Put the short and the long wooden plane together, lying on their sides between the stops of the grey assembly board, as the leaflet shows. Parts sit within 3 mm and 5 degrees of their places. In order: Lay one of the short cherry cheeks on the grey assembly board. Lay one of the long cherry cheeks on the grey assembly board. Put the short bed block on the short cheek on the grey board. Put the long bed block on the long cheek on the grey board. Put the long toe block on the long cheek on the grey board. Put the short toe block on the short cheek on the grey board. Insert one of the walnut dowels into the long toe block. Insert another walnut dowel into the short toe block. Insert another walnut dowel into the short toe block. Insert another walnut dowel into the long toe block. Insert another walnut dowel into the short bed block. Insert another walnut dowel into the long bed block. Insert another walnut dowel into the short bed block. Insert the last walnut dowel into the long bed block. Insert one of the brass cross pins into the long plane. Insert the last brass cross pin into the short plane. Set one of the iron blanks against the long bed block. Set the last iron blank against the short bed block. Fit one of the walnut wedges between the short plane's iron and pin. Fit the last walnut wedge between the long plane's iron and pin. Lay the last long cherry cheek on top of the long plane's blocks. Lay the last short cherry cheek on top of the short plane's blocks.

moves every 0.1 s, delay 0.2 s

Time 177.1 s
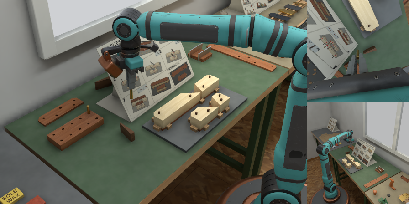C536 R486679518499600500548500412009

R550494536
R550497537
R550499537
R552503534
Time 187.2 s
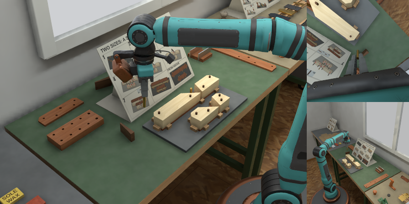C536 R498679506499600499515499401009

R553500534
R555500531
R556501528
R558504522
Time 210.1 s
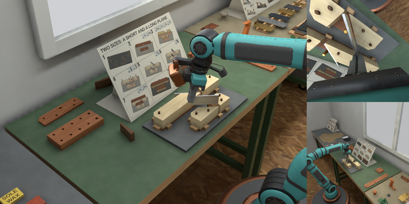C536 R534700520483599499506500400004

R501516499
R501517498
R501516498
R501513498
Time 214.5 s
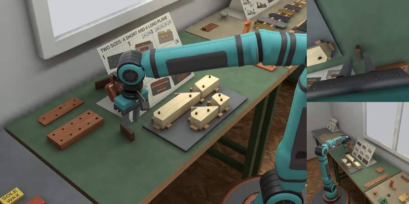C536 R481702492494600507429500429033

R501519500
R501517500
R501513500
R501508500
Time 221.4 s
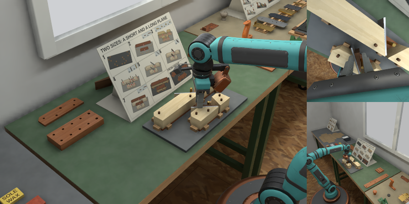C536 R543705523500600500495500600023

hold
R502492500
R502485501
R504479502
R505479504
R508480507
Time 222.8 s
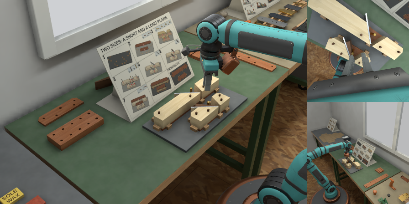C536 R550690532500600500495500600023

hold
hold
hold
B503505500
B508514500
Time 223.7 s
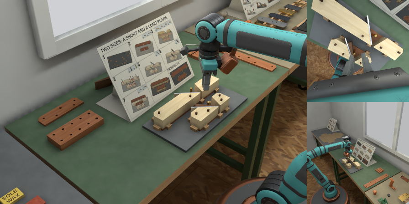C536 R546690526500600500495500600023

B531554499
B533558500
B534560500
B533559499
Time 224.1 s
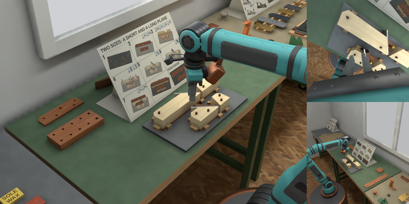C536 R530690508500600500495500600023

B532557499
B529552500
B526546500
B521538500
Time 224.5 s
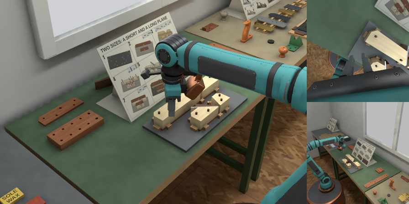C536 R511690487500600500496500600023

B516529500
B510519500
B505508500
hold
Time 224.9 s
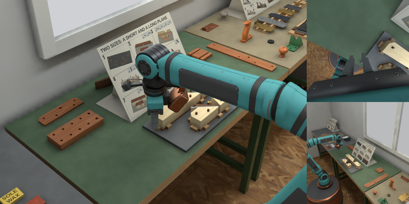C536 R500690474500600500496500600023

hold
hold
hold
R494498504
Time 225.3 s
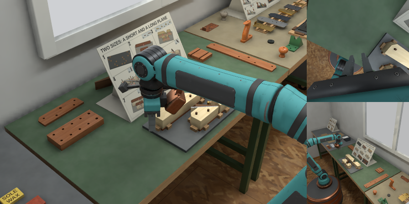C536 R499690473500600500496500600023

R487498509500499499517
R474500517500497497500
R463503524500494494500
R455504530501491490500
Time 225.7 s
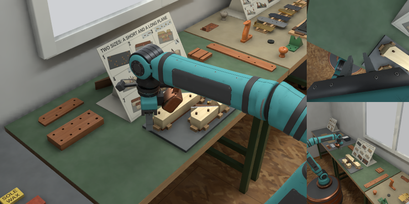C536 R495690476502600500494500600040

R452505533502488486500
R452505534503486484500
R452505536504486484500
R454504538505486485500
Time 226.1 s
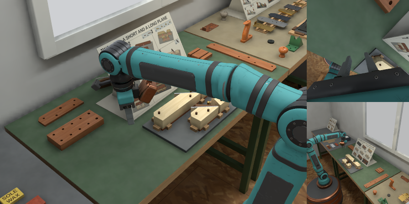C536 R477692488518598503480500598040

R455505540505486485500
R458505543506485485500
R460506546507485485500
R464506550508485485500
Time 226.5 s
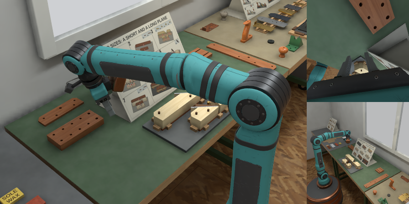C536 R460694503535593514462501593040

R467507553509486486500
R473507557509486486500
R479505560510485487500
R487503563511485487500
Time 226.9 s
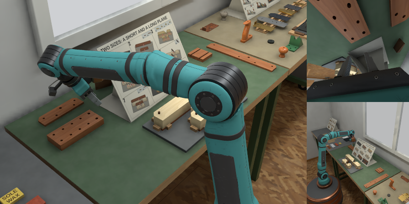C536 R447697523548582530446501584040

R494502565511485488500
R502500566511486489500
R508499566511488490500
R514497564509491493500
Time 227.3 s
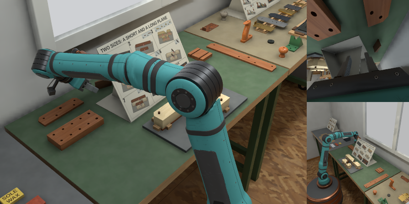C536 R443699547553569549431501573040

R517498561
R518502555503497499500
R516507547
R511512531
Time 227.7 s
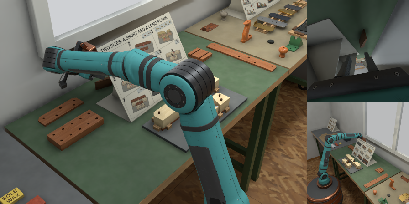C536 R448699570553562558426501567040

R507514515
R503510504
R502503500
hold
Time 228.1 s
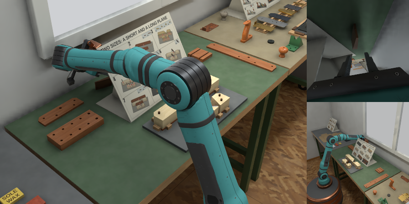C536 R450704579553562559425500567040

hold
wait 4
R500498498
hold
hold
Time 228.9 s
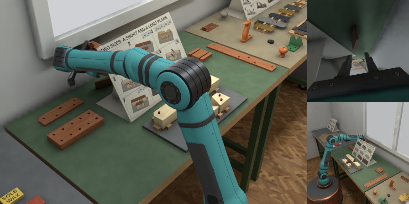C536 R451704579552562559425500567040

hold
R502504499
R502510499
R502516499
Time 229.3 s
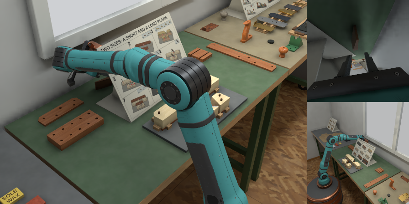C536 R450704578552562559425500567040

R501517499
R501515499
R501512499
R501508499
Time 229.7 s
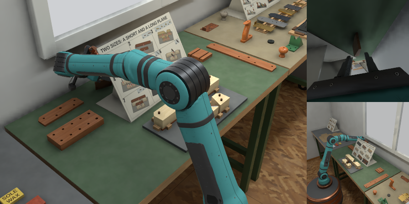C536 R451711579552561559425500567040

R501504499
R501501499
hold
R500499499500500500460
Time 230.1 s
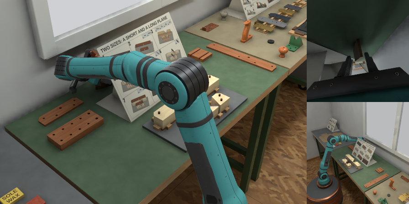C536 R451714579553561559425500567040

hold
hold
R501498499
hold
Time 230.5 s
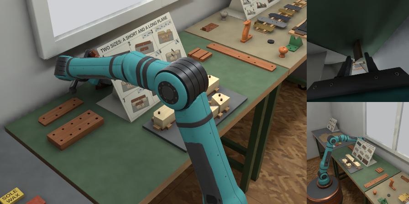C536 R451714579553561559425500567034

hold
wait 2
R500490497
R499481492
R496476478
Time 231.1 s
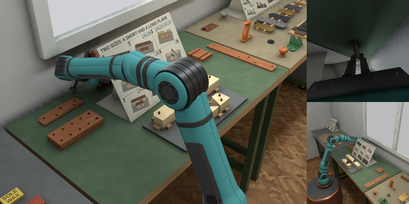C536 R451714579553562559425500567014

R494478464
R491482450500501500500
R490486442
R493487437500502500500
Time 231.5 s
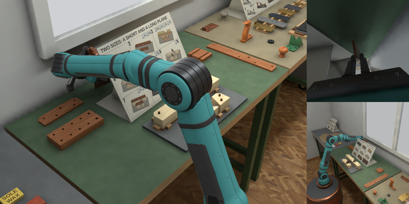C536 R449706570552561559425500566014

R498488436499503500500
R505486437499503500500
R511486438
R518488439
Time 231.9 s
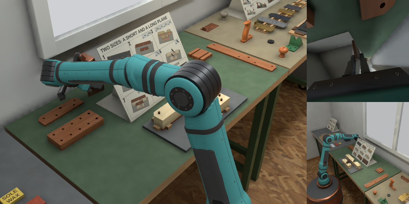C536 R447702547554561558427500568014

R523490440
R527496442
R529503444
R528512450
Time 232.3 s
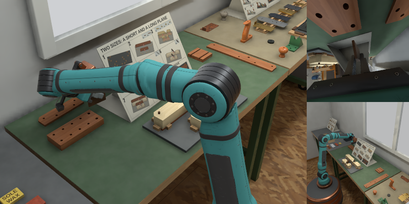C536 R453698525554561557427500569014

R525519459
R517522473
R510521485
R504513494
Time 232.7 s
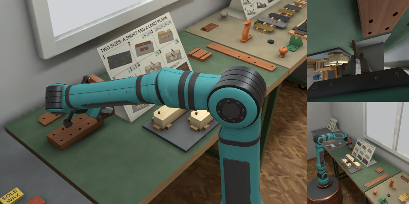C536 R463703508554561557427500569014

R502505498
hold
hold
hold
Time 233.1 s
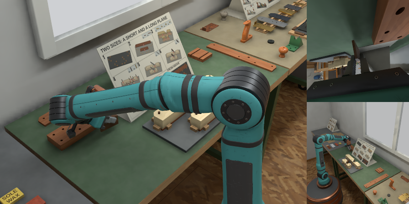C536 R464708505555562557428500569014

hold
hold
R501499500
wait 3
R501502499
R501505499
R500506500
R500505500
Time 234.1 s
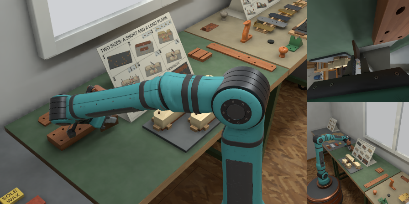C536 R464708505555562557428500569014

R500505500
R501505499
R501505499
R501505499
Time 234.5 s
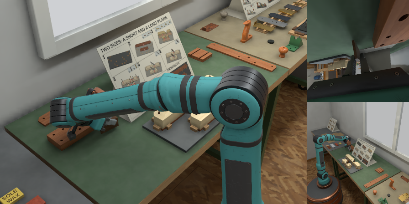C536 R464711506555562557428500569014

R501505499
R501504499
R501502500
R501501500
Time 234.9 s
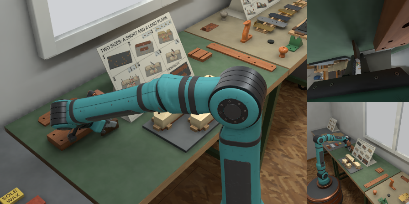C536 R464713505555562557428500569014

hold
hold
hold
R500499499501500500514
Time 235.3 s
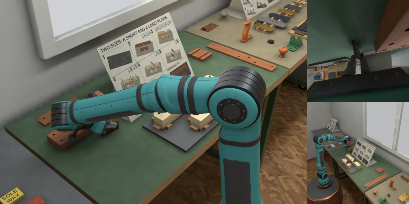C536 R464714506555562557428500569014

hold
hold
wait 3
R501489500
R501481500499499501500
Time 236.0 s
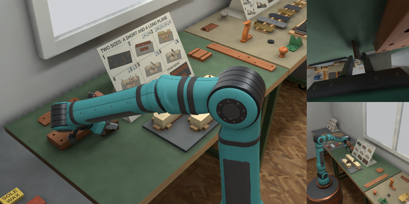C536 R464714505555561557428500569028

R500476500498491502500
R498479501496481503500
R496484502494471504500
R495489502493466505500
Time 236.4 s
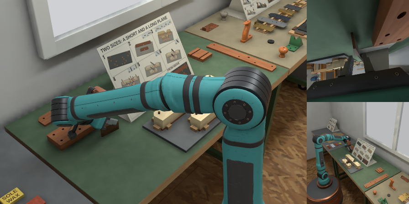C536 R463707506547564561421500561028

R495492502492463504500
R495493501491462504505
R495493500490462502500
R495493499490462501500
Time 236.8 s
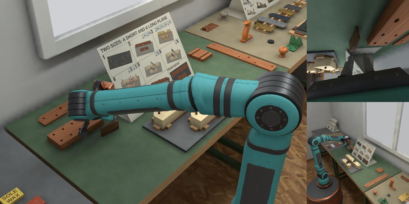C536 R461704507515572568402501521033

R496493498490462500500
R497493498491462500500
R498493498491463499500
R499493498492464497500
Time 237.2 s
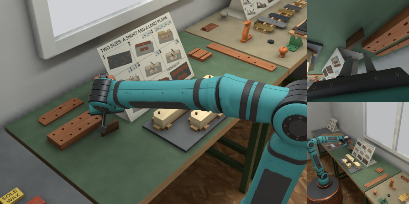C536 R460702506485581557404501473033

R499494498492464496500
R500494498493464495500
R502494498493464494500
R503493498494463493500
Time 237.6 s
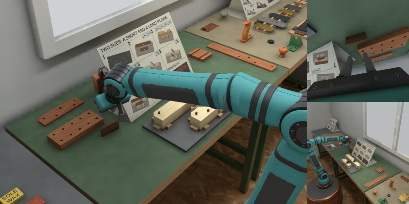C536 R459700506467587537426501433033

R504494498495463492500
R504494498496462492500
R505494499497462491500
R506494500497462491500
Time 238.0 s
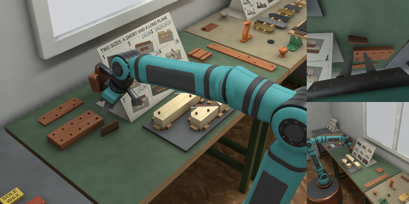C536 R460698505464592514465501406033

R507495501499463490500
R508496501500463490500
R508499501502463490500
R508502502503462490500
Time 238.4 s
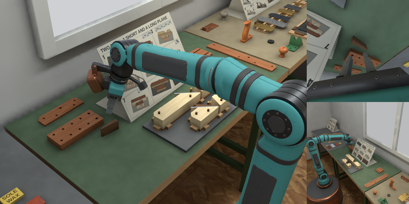C536 R462696506473596497513501401033

R508505502504462491500
R507506502505463491500
R505509501504469493500
R503512500504477495500
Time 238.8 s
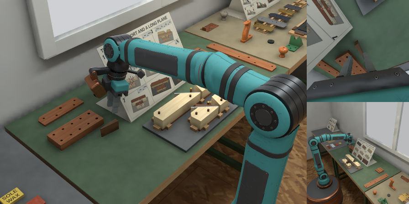C536 R465698507487599492558501419033

R502510499502486497500
hold
hold
hold
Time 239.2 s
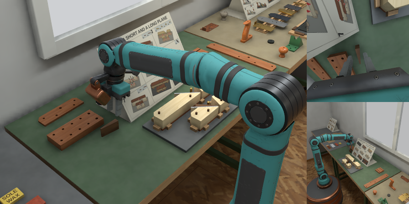C536 R465702507494600493575500434033

R501505499
R501511499
R501517500
R500518500
R500517499
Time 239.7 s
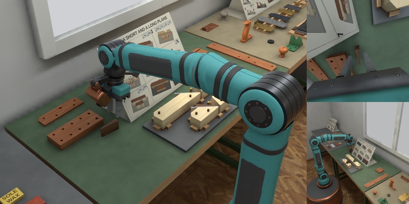C536 R466705507494600493575500434033

R501513499
R501508499
R501505499
hold
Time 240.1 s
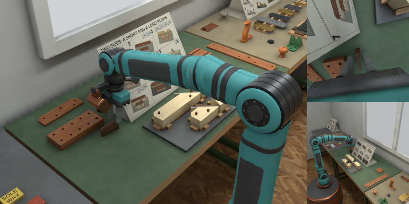C536 R465711507494600493575500434033

hold
hold
R501498499500500500467
hold
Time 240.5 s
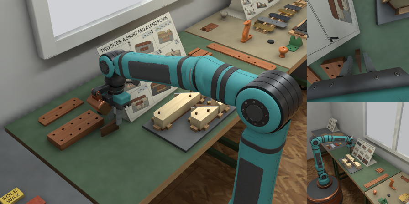C536 R465712507494600493575500434033

hold
hold
hold
hold
R502490499501501500500
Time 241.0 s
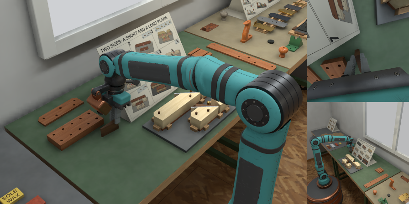C536 R465712507494600493575500434016

R505480499501504500500
R513470500501513500500
R521468500500524500500
R526470501500532499500
R526475500500536499500
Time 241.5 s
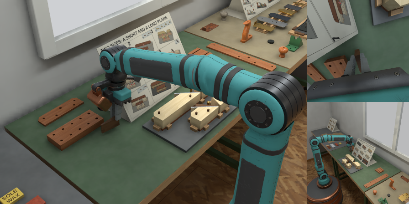C536 R468705507493600494568500426016

R525481501500538499500
R524483501501539499500
R524483502501538499500
R524483503501538499500
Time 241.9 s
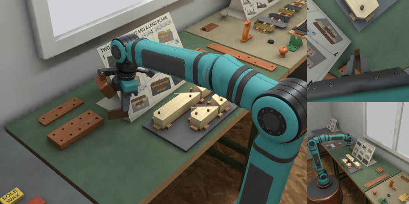C536 R478696508492600497527500404016

R525484504500538499500
R525484506500538499500
R525484508500538499500
R524485509500538499500
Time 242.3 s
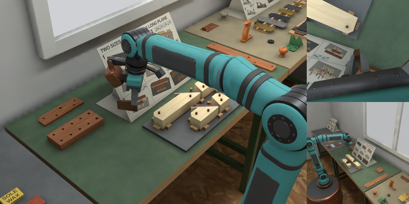C536 R486690509493600501478500403016

R523487511499539499500
R523487512499539499500
R523487514499538499500
R523487515500538499500
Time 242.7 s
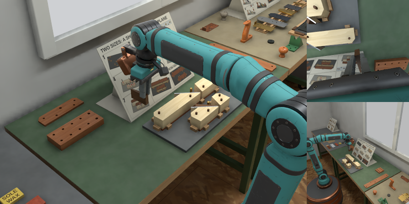C536 R495685513495600503433499425016

R522489517500538499500
R521490518500538499500
R520490518499538499500
R520490518499538499500
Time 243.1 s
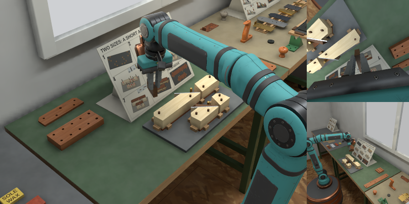C536 R503681519498600504406499467016

R520491519499538499500
R520491519499538500500
R520491519499538500500
R520492519500538500500
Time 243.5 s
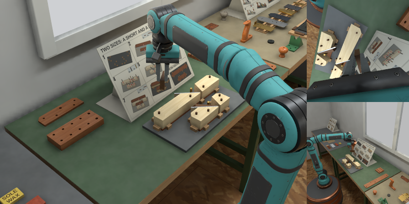C536 R510678527500600503401500515016

R519493520500538500500
R519494519500538500500
R519495520499539500500
R518498520499539500500
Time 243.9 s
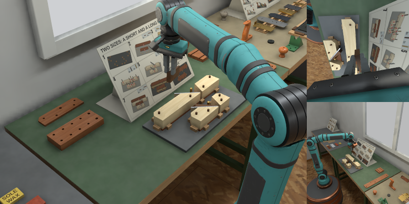C536 R517676534501600502421499561016

R517507519499538500500
R515515517500537500500
R512526512500534500500
R508534508500530500500
